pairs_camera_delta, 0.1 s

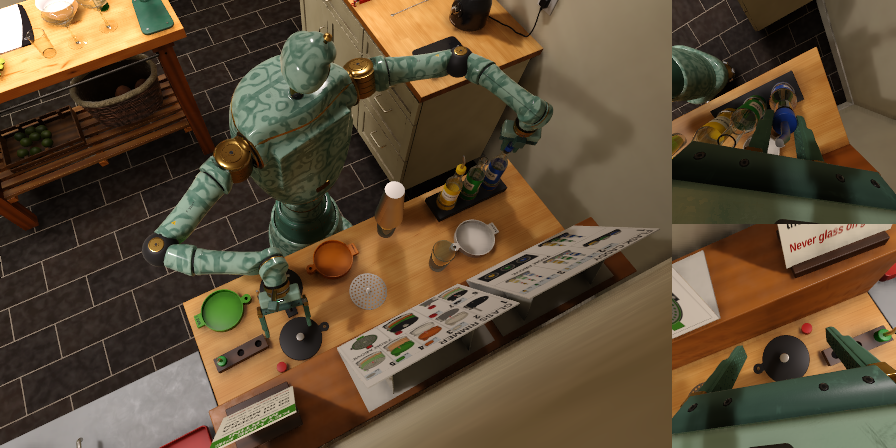R -136 292 1240, 17 89 42, -96 24 -13, 110. L 573 -253 1439, 3 31 95, 98 19 -9, 29. Base. Camera 1444, 0 -44 -90

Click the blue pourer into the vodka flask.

R: position x=+0 y=+0 z=+0 | L: position x=+0 y=+0 z=+0 grip=-29 | base forward=+0 left=+0 turn_left=+0.0
